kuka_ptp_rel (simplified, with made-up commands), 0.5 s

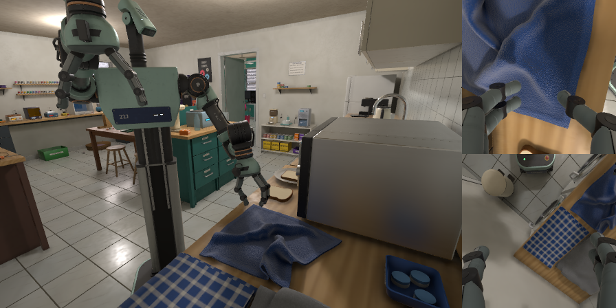R joints 105 -23 11 6 -115 -65, 623 12 1330, 0 0 -100, 0 100 0, 126, tips 0 -75 146, 12 74 147, -12 74 147. L joints 7 28 114 21 -104 53, 488 373 980, 27 13 -95, -67 -68 -28, 46, tips 0 32 145, 12 -31 146, -12 -31 146. Torso joints 805. Camera 1132 167 1347, -94 19 -29, 21 98 -3

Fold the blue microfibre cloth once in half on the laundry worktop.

R: PTP_REL {A1 0.01, A2 -0.06, A3 -0.01, A4 0.00, A5 0.01, A6 0.05}
L: PTP_REL {A1 7.46, A2 -17.39, A3 -5.18, A4 -18.60, A5 -1.46, A6 10.14}
L: GRIP(46.6)
